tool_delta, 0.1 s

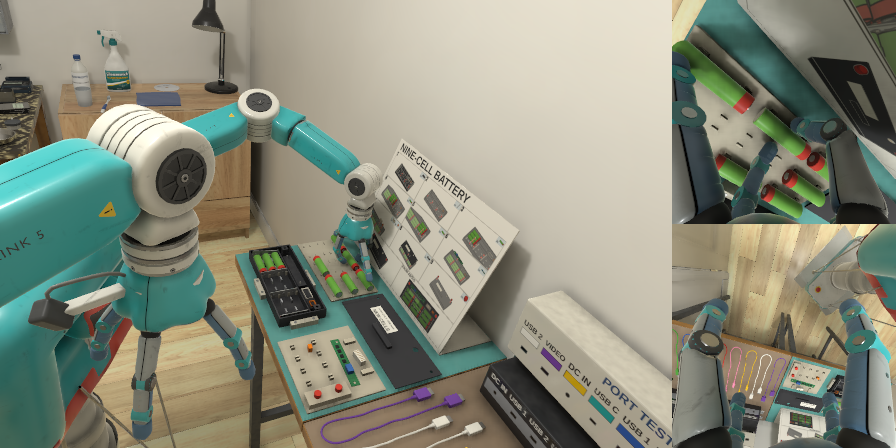R -120 370 314, 0 100 0, 6 0 100, 126, tips 0 -73 123, 72 0 123, 0 72 123, -72 0 123. L 112 678 929, 0 100 0, 92 0 40, 23, tips 0 18 123, 96 0 109, 0 -18 123, -96 0 108. Base. Camera 699, 6 53 85, 99 -11 0

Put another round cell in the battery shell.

R500500500 L500500500500500500498t500497500i499500501m500502500r500500500 B500500500
